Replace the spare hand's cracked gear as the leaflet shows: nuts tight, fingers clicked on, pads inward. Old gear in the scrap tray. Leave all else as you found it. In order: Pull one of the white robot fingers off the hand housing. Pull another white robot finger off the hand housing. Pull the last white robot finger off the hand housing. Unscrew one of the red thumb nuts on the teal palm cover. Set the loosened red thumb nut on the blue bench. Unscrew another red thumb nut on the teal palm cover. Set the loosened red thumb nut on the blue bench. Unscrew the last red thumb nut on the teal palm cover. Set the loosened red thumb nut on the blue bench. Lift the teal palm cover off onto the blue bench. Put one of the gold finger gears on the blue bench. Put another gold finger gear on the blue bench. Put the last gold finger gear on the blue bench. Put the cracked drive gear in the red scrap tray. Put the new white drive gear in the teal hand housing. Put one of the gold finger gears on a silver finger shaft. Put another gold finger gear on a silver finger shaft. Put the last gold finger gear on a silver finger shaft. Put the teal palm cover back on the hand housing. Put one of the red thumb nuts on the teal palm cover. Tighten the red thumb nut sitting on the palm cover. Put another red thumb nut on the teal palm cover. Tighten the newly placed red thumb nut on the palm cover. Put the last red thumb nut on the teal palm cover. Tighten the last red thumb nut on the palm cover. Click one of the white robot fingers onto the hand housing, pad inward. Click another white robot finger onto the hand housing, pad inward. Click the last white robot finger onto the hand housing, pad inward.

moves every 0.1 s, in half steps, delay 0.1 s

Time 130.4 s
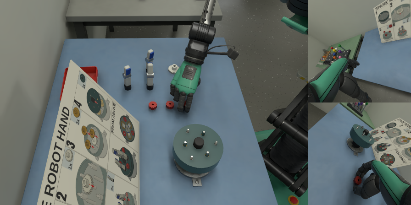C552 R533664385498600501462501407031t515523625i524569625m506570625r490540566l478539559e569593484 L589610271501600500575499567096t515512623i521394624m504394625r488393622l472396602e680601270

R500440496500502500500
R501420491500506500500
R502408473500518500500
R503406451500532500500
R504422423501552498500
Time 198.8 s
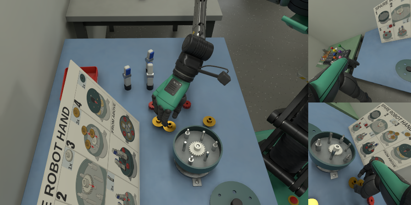C552 R518657363499600501432500427012t515528624i516566625m506543574r490540566l478539560e550594465 L589610271501600500575499567096t515512623i521394624m504394625r488393622l472396602e681600270

R501516498500502500500
R500524500
R500526500t500501500i500498500
R502518501t500503500i500496500
hold
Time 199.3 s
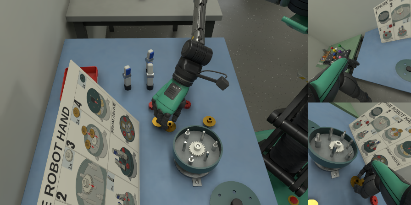C552 R518662363500600501431501427012t515528624i516566625m506544574r490540566l478539560e550595464 L589610271501600500575499567096t515512623i521394624m504394625r488393622l472396602e681600270

Rt500503500i500496500
R500500500500498500500t500503500i500495500
Ri500496500
Rt500503501i500499500
Rt500503499i501496498l501500499
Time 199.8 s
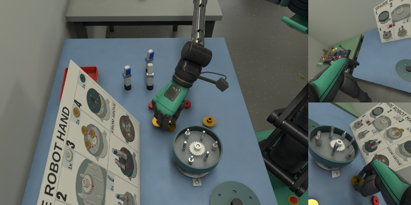C552 R518662363499600501432500427006t515532624i516561626m506544574r490540566l478539560e550595464 L589610271501600500575499567096t515512623i521394624m504394625r488393622l472396602e681600270

Rt501509497i502489496m500500497r500500498l501500498
Rt501515494i502484494r500500497l501500497
Rt501515495i502484495m500500497
Rt500510497i501490497m500500497r500500497l501500497
Rt500504499i500498499m500500497r500500497
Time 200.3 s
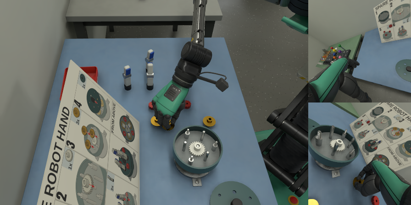C552 R518663363499600501432500427000t516539622i517551623m506544571r490540563l479539557e550595464 L589610271501600500575499567096t515512623i521394624m504394625r488393622l472396602e681600270

R500498500t500501500i500499500m500500497l500500498
Rt500502499i500497499m500500497r500500497l500500498
Rt499497502i499504502m500500506r499500505l499500505
Rt499499502i499503502l500500505
Ri500502502m500500506
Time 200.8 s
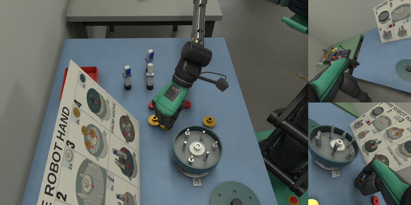C552 R518662363499600501432500427000t515538623i516554624m506544571r490540563l479539557e550595464 L589610271501600500575499567096t515512623i521394624m504394625r488393622l472396602e681600270

Rt500503501i500498501
Rt500504500i500496500
R500492500t500505500i500496500
R500478500t501504499i501495499m500500499
R500474500t501510497i502490497m500500497r500500498l500500498
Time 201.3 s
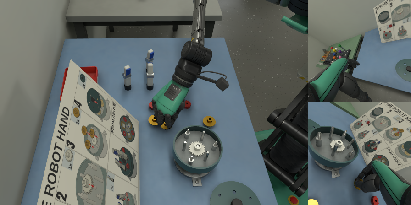C552 R518661363499600501432500427000t515540625i516553626m506544574r490540566l479539559e550595464 L589610271501600500575499567096t515512623i521394624m504394625r488393622l472396602e681600270

R502484501t502515494i503484494r500500497l501500497
Rt502518493i503481492m500500497
Rt502518493m500500497r500500497l501501497
Ri501485494m500500497l500500498
Rt502515495i501489496m500500499r500500498
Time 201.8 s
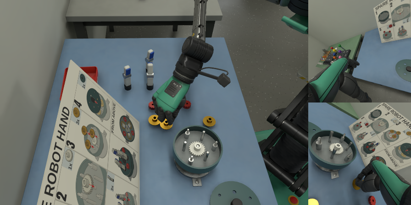C552 R518658363499600501432500427000t514542624i518551626m506544570r490540562l479540556e550594465 L589610271501600500575499567096t515512623i521394624m504394625r488393622l472396602e681600270

Rt501498500i500506502m499499513
Rt500474503i502532503m498513540r500500501l501500500
Rt497451500i502549500m499545552r500500502l501500502
Rt501456499i505543498m501559539l500500504
Rt502471496i506524496m502547515r500500502
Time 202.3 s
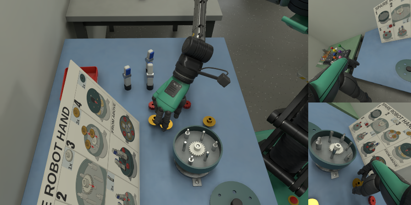C552 R518658363499600501432500427034t514518627i518578629m505557610r490540562l479539556e550594465 L589610271501600500575499567096t515512623i521394624m504394625r488393622l472396602e681600270

Rt502486497i504513497m501523502r500500502
Rm500509500r500500502
Ri501507498m500504500r500500502l501500501
Rt500501500i500501500m500501500
R498498503500488500500t500506502i500493501m500494500
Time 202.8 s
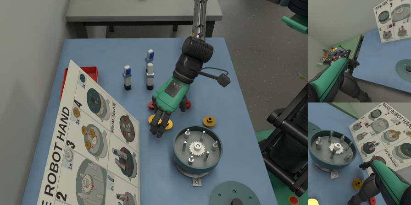C552 R518658363499600501432500427096t515488623i524605624m506606626r490540565l479539559e550594465 L589610271501600500575499567096t515512623i521394624m504394625r488393622l472396602e681600270

R493494508500468500500t500512502i500488501m500488500
R489492510500456500500t500515501i500490500m500489500
R489492510500454500500m500489500
R490494508500466500500t500508499i500493499m500488500
Rt500510500i500490500m500488500
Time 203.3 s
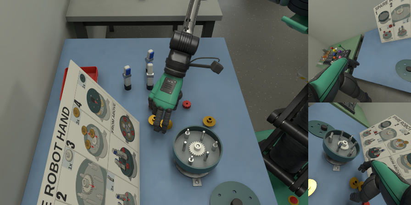C552 R516657365500600502459502409072t515504625i523592626m506591626r490540566l479539560e552594467 L589610271501600500575499567096t515512623i521394624m504394625r488393622l472396602e681600270

R499498502500496500500t500513500i500489500m500488500
Rt500512500i500489500m500488500
Rt500510500i500489500m500488500
Rt500509500i500488500m500489500
Rt500508500i500494500m500494500
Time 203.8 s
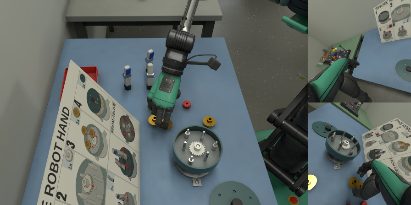C552 R516657366500600502462502407038t515520625i523574626m506571626r490540566l479539560e552594467 L589610271501600500575499567096t515512623i521394624m504394625r488393622l472396602e681600270

Rt500503500i500494500m500497500
Rt500499500i500498500
R500502500t500504499i500495499m500497499l500500499
R500504500t500502500i500499500m500500499l500500499
R500504500500502500500t500502500l500499500
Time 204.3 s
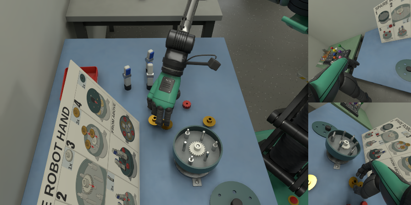C552 R516657366500600502462502407026t515525624i523566626m506566626r490540566l479539560e552594467 L589610271501600500575499567096t515512623i521394624m504394625r488393622l472396602e681600270

R500504500m500501500l500500501
R503504499
R502504501
R500504500
R500506500500502500500
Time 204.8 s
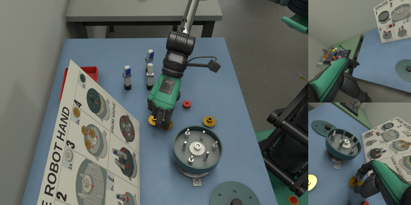C552 R516659366500600502461502408025t515527624i523566626m506566625r490540566l479539560e552594467 L589610271501600500575499567096t515512623i521394624m504394625r488393622l472396602e681600270

R500514500
R500522500t500502500i500498500
R500518500t500506500i500494500m500496501
R500508500i500494500
R500500500499498502500t500505500i500493500m500495500
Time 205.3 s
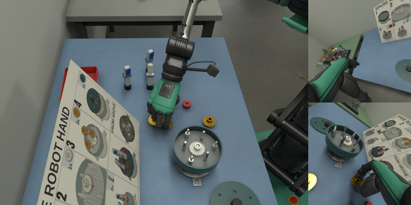C552 R516663366500600502461502408021t515529625i524564626m506566625r490540566l479539560e551595466 L589610271501600500575499567096t515512623i521394624m504394625r488393622l472396602e681600270

Rt500505500i500493500m500494500
Rt500504500i500493500m500494500
Rt499500500i500498499m500494500
R500500500500498500500t500502499i500496499m500498499
Rt501508498i499495498m500498498l500500499
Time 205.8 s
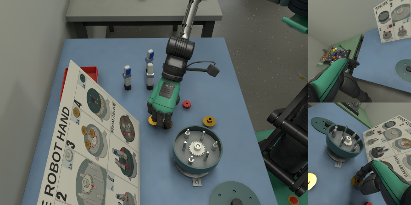C552 R516663365499600501462501408009t515533625i524556626m506558626r490540566l479539560e551595466 L589610271501600500575499567096t515512623i521394624m504394625r488393622l472396602e681600270

Rt501512497i499494498m500497498r500500497l501500497
hold
Rt501509497r500500497l501501497
R502496501r500500497l501500497
R502490501t501508498l500500498
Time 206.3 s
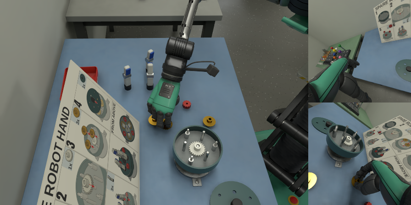C552 R516663365499600501462501407007t515535625i524555626m506558626r490540563l479539557e551595466 L589610271501600500575499567096t515512623i521394624m504394625r488393622l472396602e681600270

R500484500r500500497l500500498
R500484500r500501498l500501498
R500488500t502508498i499496499
Rt502509497r500501499
Ri498495498m500496498r500501499l500501499
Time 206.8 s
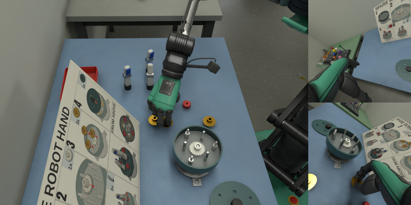C552 R516660366499600501462501407007t515535625i525555626m506558626r490540559l479540553e552594467 L589610271501600500575499567096t515512623i521394624m504394625r488393622l472396602e681600270

Rt501510497i498493498r500501498
Rl500501498
R500476500500502500500r499501498
R501446498
R510416487500510500500r499501499
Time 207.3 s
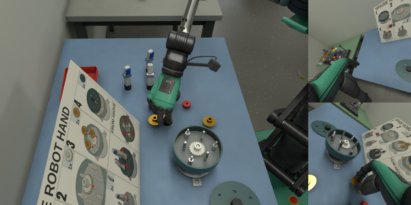C552 R516656365499600501462501408007t515535624i524555626m506558625r490542557l478542551e552594467 L589610271501600500575499567096t515512623i521394624m504394625r488393622l472396602e681600270

R521400473498524499500
R534404450498542499500
R546420430498558499500e462476431
R558444414500570500500e450470401
R563462405499578502500e448472365
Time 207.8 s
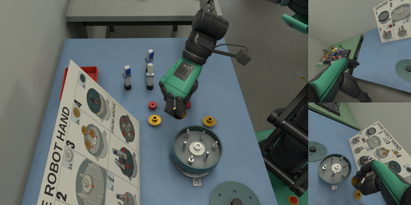C552 R524633353499600499431499428007t515535624i524555626m506558625r489542556l478542551e548590461 L589609271501600500575499567096t515512623i521394624m504394625r488393622l472396602e681600270

R563482405498580503500e458476338
R561496408498578503500e478476329
R549514429498560503500
R532528454499538502500
R517526480500520500500
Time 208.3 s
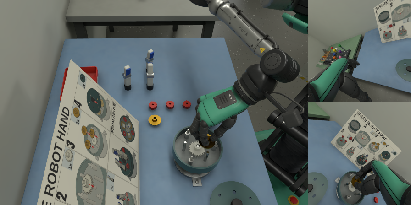C552 R537630332495600497402495480007t515535624i524555626m506558625r489542556l478542551e539584422 L589610271501600500575499567096t515512623i521394624m504394625r488393622l472396602e681600270

R506510494t503510497r500501499
hold
hold
R500504500497498501500
R500508500493498500500
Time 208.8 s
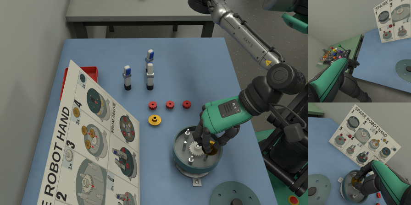C552 R540634329495600497401494489007t516535624i524555626m506557625r490543556l478542551e540586416 L589610271501600500575499567096t515512623i521394624m504394625r488393622l472396602e681600270

R499512502
R499514502
R500516500
R500514500
R502508501
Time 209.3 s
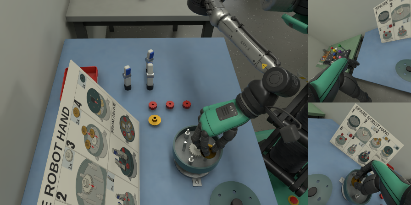C552 R539638329495600494401494488007t516535624i524555626m506557625r490543556l478542551e539588417 L589610271501600500575499567096t515512623i521394624m504394625r488393622l472396602e681600270

hold
hold
hold
R500510500
R500522500
R500526500t501510497m500497499
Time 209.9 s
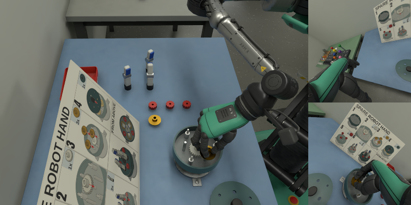C552 R539640329495600494401494488007t516535624i524555626m506557625r490543556l478542551e539589417 L589610271501600500575499567096t515512623i521394624m504394625r488393622l472396602e681600270

R500524500
R502524501
R502522501
R502514501
hold
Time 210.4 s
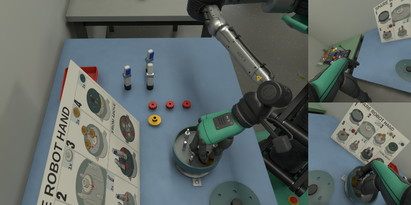C552 R539647329495600494401494488007t515535624i524555626m506558626r490543556l478542551e539592417 L589610271501600500575499567096t515512623i521394624m504394625r488393622l472396602e681600270

R500500500
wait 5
R498502499
hold
hold
Rt501507498i499495498m500497499
R500498500t500502499i500498499m500499499
R500486500t500499500i500501500m500501500e499488502
R500472500t500499500i500502500m500502500e499482502
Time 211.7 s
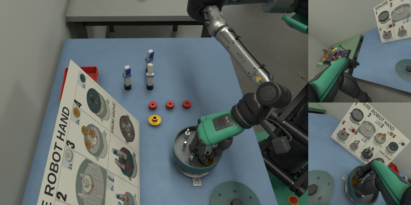C552 R539646329495600494401494488008t515534624i525555626m507558625r490543556l478542551e539592417 L589610271501600500575499567096t515512623i521394624m504394625r488393622l472396602e681600270

R502462501t500499500i499502500m500502500
R501458505500496500500t501500500i499500500m500501500
R508462530501482498500t500496500i499508500m500504500r500499502l500500502
R514468559503464499500t500493500i500510499m500507500r500498506l500499504
R519474590505444499500t500495500m500506500r500499504l501498506
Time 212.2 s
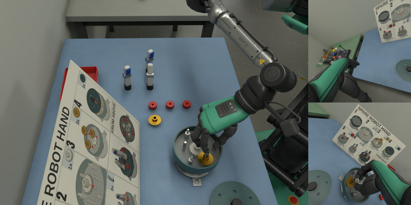C552 R540637333496600494402495479015t515531625i524561626m507562626r490542557l478542552e539588421 L589610271501600501575499567096t515512623i521394624m504394625r488393622l472396602e681601270

R524482609505430499500i500504500r500499507l500499504
R529500617505424499500i500501500
R529522612505426499500r500499504l500500502
R523558590505440499500
R513588564503458499500r500500501
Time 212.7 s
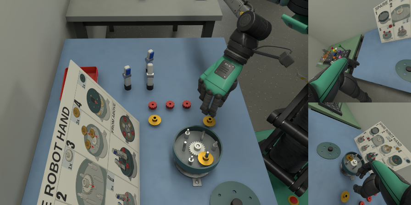C552 R547638362498600499434498425025t515527625i524567625m507567626r490540565l478540558e549591463 L589610271501600500575499566096t515512623i521394624m504394625r488393622l472396602e681601270

R507594535503476499500
R505580515l501500501
R502546504
R501516503l501499501
hold
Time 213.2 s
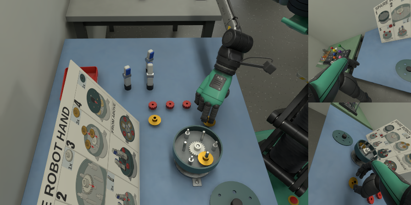C552 R549657369499600501446500416025t515527625i524567625m507567626r490540566l479540559e557594474 L589610271501600500575499567096t515512623i521394624m504394625r488393622l472396602e681601270

R500498500
R500500500
R500508500
R500516500500502500500
R500524500
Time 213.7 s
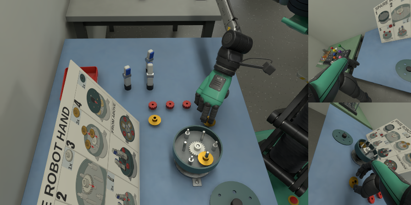C552 R549658369499600501446500416025t515527625i524567625m507567626r490540566l479539560e557594474 L589610271501600500575499567096t515512623i521394624m504394625r488393622l472396602e681601270

R499526502t500503500i500497500m500496500
R502518501t500506500i500495500m500494500
Ri500495500m500494500
Rt500505500i500499500m500495500
Rt499500500m500495500
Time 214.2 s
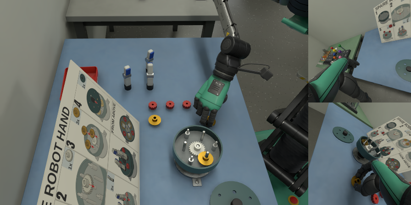C552 R549663369499600501445500416015t515532625i524563626m507561626r490540566l479539560e557595473 L589610271501600500575499567096t515512623i521394624m504394625r488393622l472396602e681601270

R499500502500498500500m500494500
Rm500497500
Rt501506499i499497500m500499499
R500502500t501511497i499495499m499498498r500500497l500500498
Rt501510497
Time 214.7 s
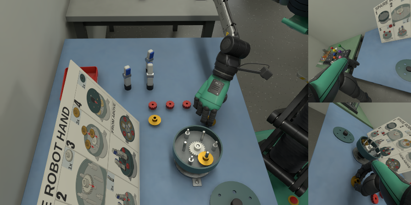C552 R549662369499600501446500416013t515532625i524562626m507557625r490540566l479539560e557595473 L589610271501600500575499567096t515512623i521394624m504394625r488393622l472396602e681601270

Ri500498499r500500497l501500497
R500498500t501508498i500497499m500496498r500500497
R500492500t501509498l501501498
R501480498i499496499r500500497l500500498
R501452498t500508498l500500498
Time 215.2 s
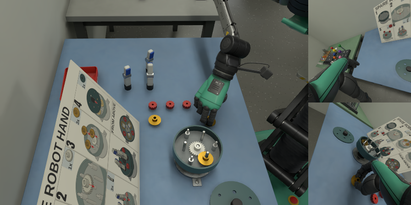C552 R549662369499600501446500416008t516536624i524561625m506557625r490540561l479540556e557595474 L589610271501600500575499567096t515512623i521394624m504394625r488393622l472396602e681601270

R498426499t499507498r500501497l500500498
R494404494500496500500l500501498
R490394485500490500500r500501498l500501498
R476402465500476500500r500501498
R459420443501460498500l500501499e458482450
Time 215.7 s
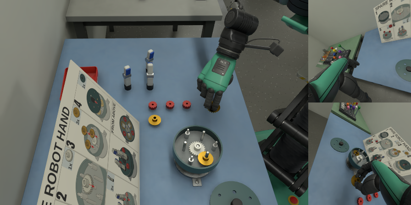C552 R547639367498600501451500413008t515536624i523561625m506556625r490541558l478540552e558592475 L589610271501600500575499567096t515512623i521394624m504394625r488393622l472396602e681601270

R445450421501448498500e448476430
R436480411498442499500r499501499l500501499
R435504410498440499500
R439514415497444501500
R452520432499456502500
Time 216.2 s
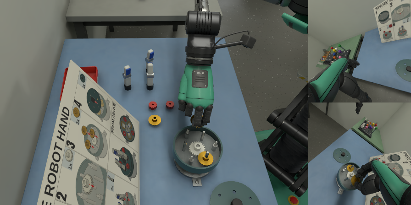C552 R532631345500600502500502400008t515536624i523561625m506556625r490542556l478542551e545588455 L589610271501600500575499567096t515512623i521394624m504394625r488393622l472396602e681600270

R467524453499470502500
R483518478497484501500
R496506495
hold
hold
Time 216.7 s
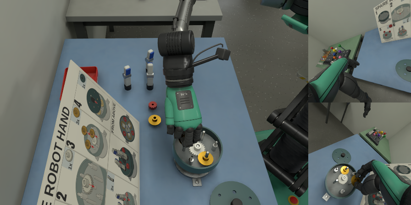C552 R526635337500600501519501402008t515536624i523561625m506556625r489542556l478542551e540590441 L589610271501600500575499567096t515512623i521394624m504394625r488393622l472396602e681600270

R499504502501500498500
R496508502501500494500
R499512502
R502514501
R502516501
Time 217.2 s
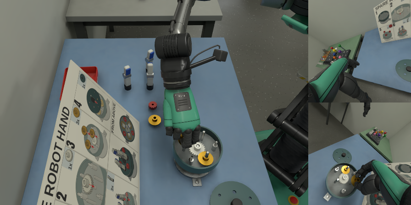C552 R526637337503600502519501402008t515536624i523561625m506556625r489542556l478542551e540591441 L589610271501600500575499567096t515512623i521394624m504394625r488393622l472396602e681600270

R500516500
hold
R500502500
hold
hold
hold
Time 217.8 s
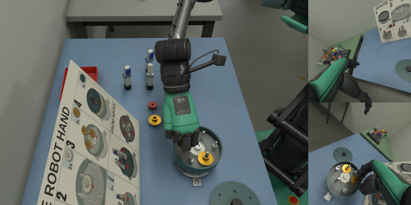C552 R526640337502600502519501402008t515536624i523561625m506556625r489542556l478542551e540592441 L589610271501600500575499567096t515512623i521394624m504394625r488393622l472396602e681600270

hold
R502496501
hold
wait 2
R500510500t498507498m500497499r500501500
R500522500
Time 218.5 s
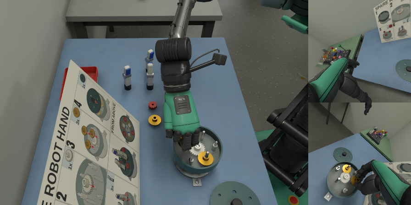C552 R526639337502600502519501402008t515536624i523561625m506556625r489542556l478542551e540592441 L589610271501600500575499567096t515512623i521394624m504394625r488393622l472396602e681600270

R500526500
R500526500
R502526501e500500500
R502522501
R500512500
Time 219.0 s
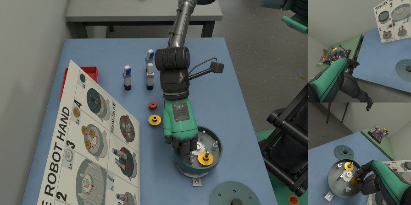C552 R526646337503600502520501402008t514536624i523560625m506557625r490543556l478542551e540593441 L589610271501600500575499567096t515512623i521394624m504394625r488393622l472396602e681600270

Rt501507498
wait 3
Rt501505498i500497499m500497499
R500498500t500502500i500499500m500499500
R500486500t500499500i500501500m500501500
R502470501500498500500t500499500i500502500m500502500
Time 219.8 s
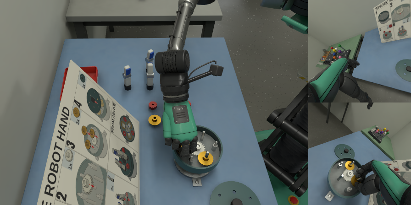C552 R526648337502600502520502402009t514535624i524561625m506557625r490543556l478542551e540594440 L589610271501600500575499567096t515512623i521394624m504394625r488393622l472396602e681600270

R502462501t500498500i500502500m500502500
R498460503500502500500t500499500i500501500m500502500r500499501l500499501
R487456522500512500500t500494500i500506500m500507500r500500503l500500503
R474456548502524501500t501494500i500505500m500507500r500500504l500499503
R457476577501538503500i500503500r500499503l501498506
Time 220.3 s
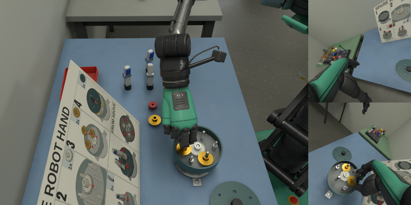C552 R524637340502600502514502401018t514531624i524565625m506563625r490542558l478541553e541591443 L589610271501600500575499567096t515512623i521394624m504394625r488393622l472396602e681600270

R446500596501548503500r500497504
R444526599501552503500r500498504l500500503
R448546592501548503500r500498503l501500502
R460570572502538501500r500500502
R473586549502526501500r500500502
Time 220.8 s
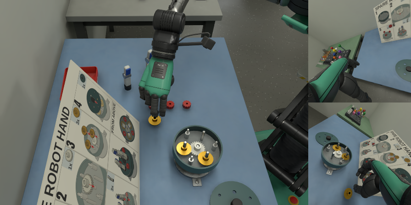C552 R510642364500600501471501404024t515528624i524567625m506566625r490540564l478539559e549592463 L589610271501600500575499567096t515512623i521394624m504394625r488393622l472396602e681600270

R485576526500514500500l500500501
R494554510
R498528503
R500508500501500503500
hold
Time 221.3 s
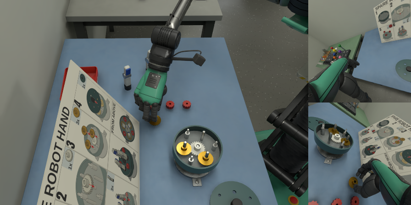C552 R507657369501600501462501407024t515528624i524567625m506566625r490540566l478539560e552594467 L589610271501600500575499567096t515512623i521394624m504394625r488393622l472396602e681600270

hold
R500508500500502500500
R500518500
R502524501500502500500
R502526501t500503500i500498500m500497500
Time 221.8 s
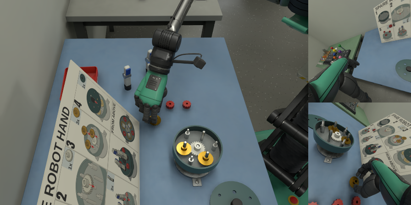C552 R507659369500600501461501408024t515528624i524567625m506566625r490540566l478539560e552595467 L589610271501600500575499567096t515512623i521394624m504394625r488393622l472396602e681600270

R501516498t500505500i500496500m500495500
Rt500505500i500496500m500495500
R500500500500498500500t500504500i500495500m500495500
Rt500504500i500495500m500495500
Rt500504500i500495500m500495500
